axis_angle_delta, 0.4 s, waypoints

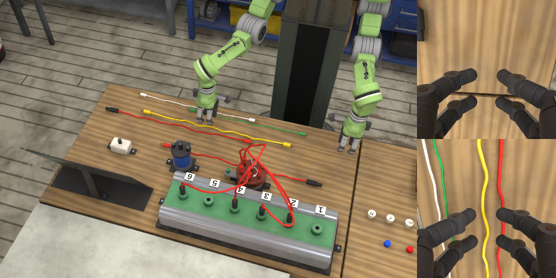R 437 -302 889, 0 0 -100, 100 -1 0, 22, tips 18 -19 147, 18 19 147, -18 19 146, -18 -19 147. L 454 206 921, 3 -5 -100, -100 -2 -3, 22, tips 18 19 147, 18 -19 147, -18 -19 146, -18 19 147. Base. Camera 1533 69 2252, -58 -20 -79, -29 96 -2

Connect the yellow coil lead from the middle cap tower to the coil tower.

right position: 0.0 0.0 0.0; gripper: 2.2; thumb: 0.0 0.0 0.0; index: 0.0 -0.1 0.1; middle: 0.0 0.0 0.1; ring: 0.0 0.0 0.0
left position: -0.7 1.0 -2.9; rotation: 0.79 0.39 -0.47 3.9; gripper: 2.2; thumb: 0.0 -0.1 0.0; index: 0.0 0.0 0.0; middle: 0.0 0.0 0.0; ring: 0.0 0.1 0.0
base: 0.0 0.0 0.0
